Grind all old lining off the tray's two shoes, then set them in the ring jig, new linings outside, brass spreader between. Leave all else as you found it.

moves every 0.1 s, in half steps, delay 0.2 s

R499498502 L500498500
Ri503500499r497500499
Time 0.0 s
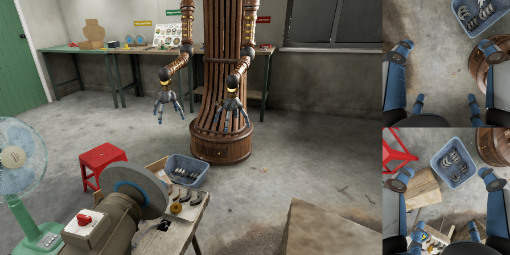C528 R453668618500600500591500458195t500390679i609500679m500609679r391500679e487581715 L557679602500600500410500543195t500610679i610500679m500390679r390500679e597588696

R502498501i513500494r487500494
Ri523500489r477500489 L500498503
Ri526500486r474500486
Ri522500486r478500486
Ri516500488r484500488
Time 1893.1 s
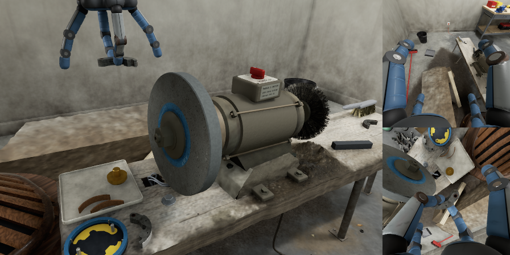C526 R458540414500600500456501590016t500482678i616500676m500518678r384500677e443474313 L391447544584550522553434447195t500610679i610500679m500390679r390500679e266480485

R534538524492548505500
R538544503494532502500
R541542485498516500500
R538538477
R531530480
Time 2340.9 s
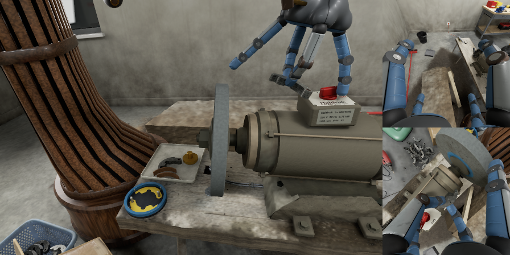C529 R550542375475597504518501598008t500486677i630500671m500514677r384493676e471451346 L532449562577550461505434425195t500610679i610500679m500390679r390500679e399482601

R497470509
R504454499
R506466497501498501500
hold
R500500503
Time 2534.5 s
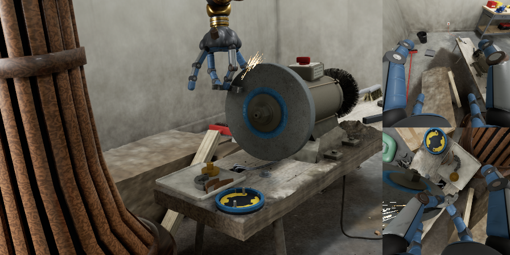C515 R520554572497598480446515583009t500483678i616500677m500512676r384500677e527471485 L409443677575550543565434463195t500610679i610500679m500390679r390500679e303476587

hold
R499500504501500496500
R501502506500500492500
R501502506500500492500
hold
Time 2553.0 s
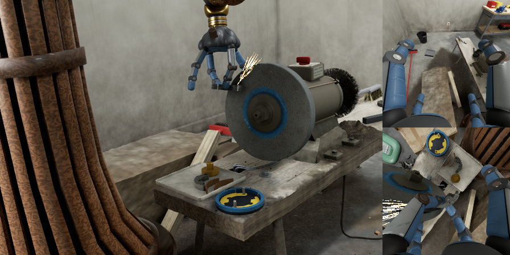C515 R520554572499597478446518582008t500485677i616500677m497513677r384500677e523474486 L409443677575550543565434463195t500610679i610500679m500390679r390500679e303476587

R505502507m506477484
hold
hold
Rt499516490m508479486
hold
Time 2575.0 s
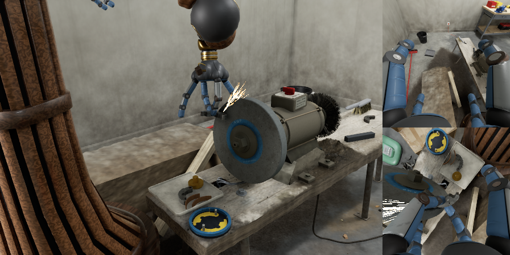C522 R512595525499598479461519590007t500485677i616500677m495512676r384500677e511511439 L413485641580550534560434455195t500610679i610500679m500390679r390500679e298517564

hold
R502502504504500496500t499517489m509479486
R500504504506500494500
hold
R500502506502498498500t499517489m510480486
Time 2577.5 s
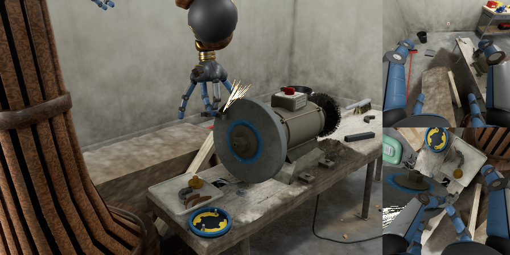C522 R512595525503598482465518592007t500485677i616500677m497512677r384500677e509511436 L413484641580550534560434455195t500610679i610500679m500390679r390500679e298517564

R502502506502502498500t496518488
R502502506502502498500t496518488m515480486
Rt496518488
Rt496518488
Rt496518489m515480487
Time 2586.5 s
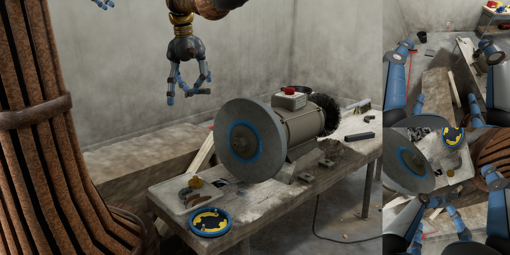C522 R495571514507600506417502556008t500486677i616500677m499514678r384500677e515493411 L413485641580550534560434455195t500610679i610500679m500390679r390500679e298517565

R496540470500498498500
R494580437500496498500
R493594423500494500500
R491594423500494500500
R491594425500494500500
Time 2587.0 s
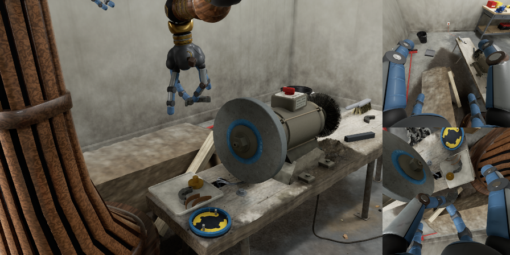C522 R494585503507600507416503554008t500486677i616500677m499514678r384500677e511489402 L413484641580550534560434455195t500610679i610500679m500390679r390500679e298517565

R491592425500494500500
R495588427500496500500e445490450
R498586436500496500500e443500458
R502580446500494498500
R505576454500494498500
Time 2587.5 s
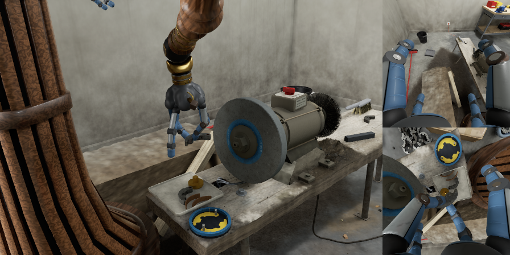C522 R493607485507599508413502550008t500486677i616500677m499514678r384500677e499487391 L414485641580550534560434455195t500610679i610500679m500390679r390500679e298517565

R507574458500496500500
R507572458500496500500
R507572458500496498500
R509572459500496498500
R507572460500496500500
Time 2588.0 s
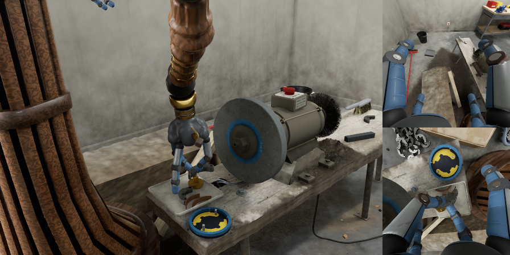C522 R494628472508599509411503546008t500486677i616500677m499514678r384500677e496489391 L414485641580550534560434455195t500610679i610500679m500390679r390500679e298517565

R506570464498496500500
R506556478t499515490m502476483
R500544494500498500500
R500538500
R498534502
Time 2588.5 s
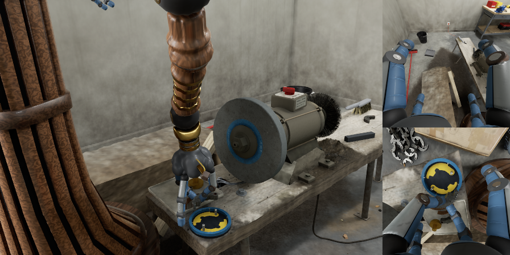C522 R496646463508599509410503543008t500486677i616500677m500513677r384500677e494495395 L414485641580550534560434455195t500610679i610500679m500390679r390500679e298517565

R500520502
hold
hold
R498500500
hold
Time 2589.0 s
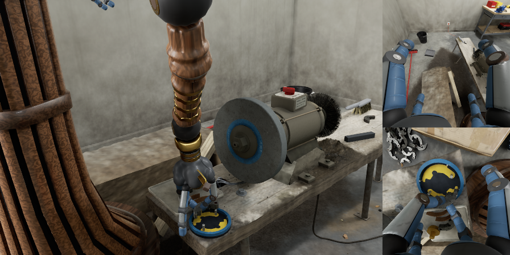C522 R496652463507599509409503542008t500485677i616500677m500513677r384500677e494498398 L413485641580550534560434455195t500610679i610500679m500390679r390500679e298517565

hold
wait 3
R500500500498502498500
R500504500498504498500
R500508502498506498500
R500508500
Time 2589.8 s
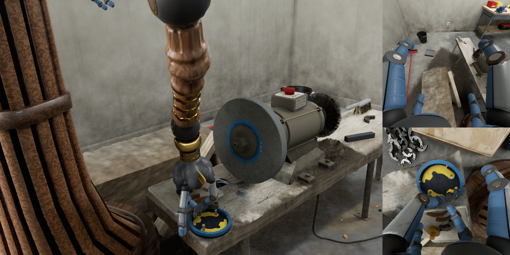C522 R496653463508599508410504544008t500485677i616500677m500513677r384500677e492498397 L413485641580550534560434455195t500610679i610500679m500390679r390500679e298517565

R498508502
R498508502
R500506502
R500506502
R500508502
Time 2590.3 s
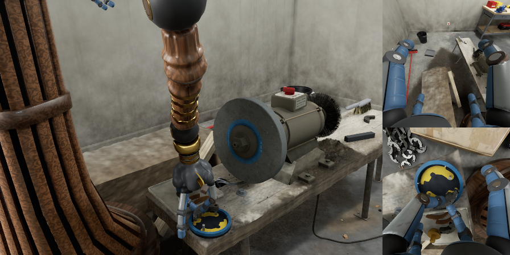C522 R496655463509599508411505545008t500486677i616500677m500513677r384500677e491500398 L413485641580550534560434455195t500610679i610500679m500390679r390500679e298517565

R500508502
R500506500
hold
hold
hold
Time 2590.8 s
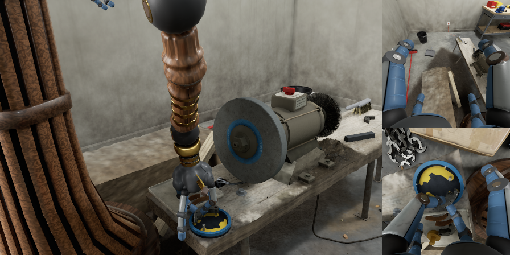C522 R496656463509599508411505545008t500485677i616500677m500513677r384500677e491501399 L413485641580550534560434455195t500610679i610500679m500390679r390500679e298517565

R500502502
R500504502
R500506502
R500506502
R500504502498498500500
hold
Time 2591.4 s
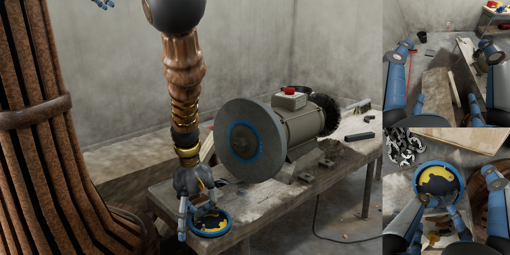C522 R496657463509599508411505545008t500485677i616500677m500513677r384500677e490502400 L413485641580550534560434455195t500610679i610500679m500390679r390500679e298517565

R500500502500500500500
hold
hold
R498502502t500508495m501488493
R498500502t500501500m500499500
Rt500499500m500501500
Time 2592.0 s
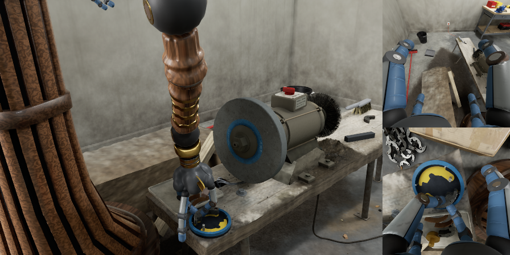C522 R496658463509599507411505545008t500485677i616500677m500513677r384500677e491502400 L413485641580550534560434455195t500610679i610500679m500390679r390500679e298517565

R498500502t500499500m500502500
R496500504t500499499
Rt500499499m500502500
hold
Rm500502500
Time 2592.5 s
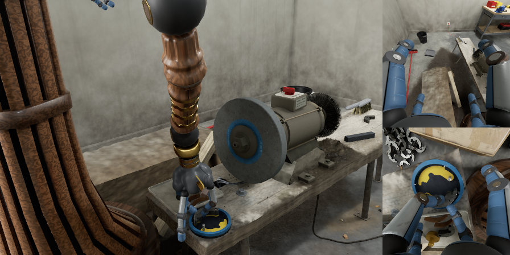C522 R496658463509599507411505545012t500482678i616500677m500514677r384500677e490502400 L413485641580550534560434455195t500610679i610500679m500390679r390500679e298517565

Rm500502500
Rt500501499m500503501
hold
hold
R498500502500500502500t500501499
R500500500502500506500
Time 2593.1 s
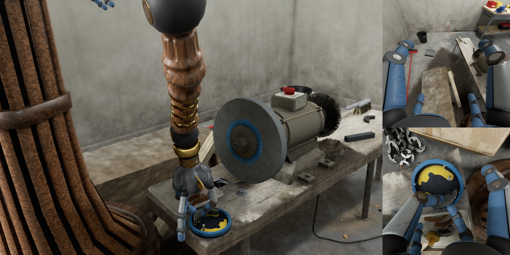C522 R496658463509599507411505545014t500482677i616500677m500515676r384500677e490502400 L413485641580550534560434455195t500610679i610500679m500390679r390500679e298517565

R500502500503498510500t500502500m500503502
R502502500505498510500
R502500500505500510500
R500500500505500510500t500502499
R500502500505498508500
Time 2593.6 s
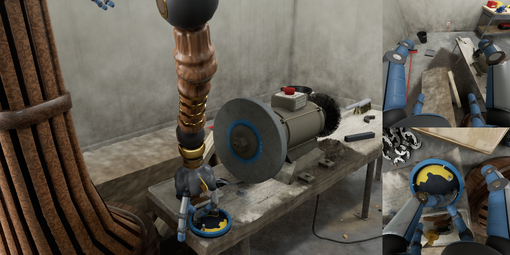C522 R496658463500599511410495544015t500482678i616500677m500516677r384500677e498499402 L414485641580550534560434455195t500610679i610500679m500390679r390500679e298517565

R502502500505498508500t500503498
R500502500503498510500
R500502500503498510500m501501501
R502500500503500508500
R502500500502500504500
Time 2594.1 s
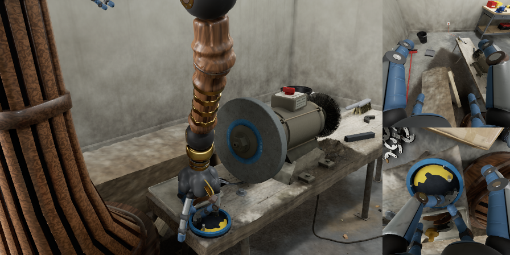C522 R496658463492598515410486542015t500482678i616500677m500517677r384500677e508496407 L413485641580550534560434455195t500610679i610500679m500390679r390500679e298517565

hold
Rm500499500
hold
R498500502500504502500t500499499m500501499
R500500502502510504500
R500500502504514506500t500499499
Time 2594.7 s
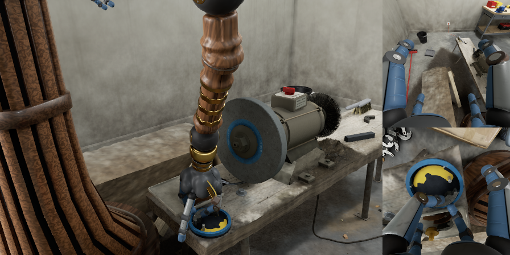C522 R496658463490598516411484542014t500483677i616500677m501517678r384500677e511495409 L413485641580550534560434455195t500610679i610500679m500390679r390500679e298517564

R502500502504514506500
R502498502504514506500t500500499
R500498502504516506500
R500498502506516506500
R500500500506514506500t500501500
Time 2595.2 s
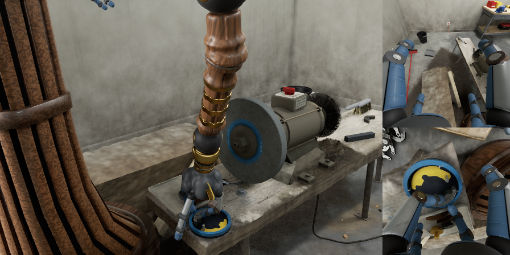C522 R496658463487597521418477553018t500480676i616500677m501518677r384500677e512494409 L413485641580550534560434455195t500610679i610500679m500390679r390500679e298517565

R502500500504512504500
hold
hold
hold
Rt500501500
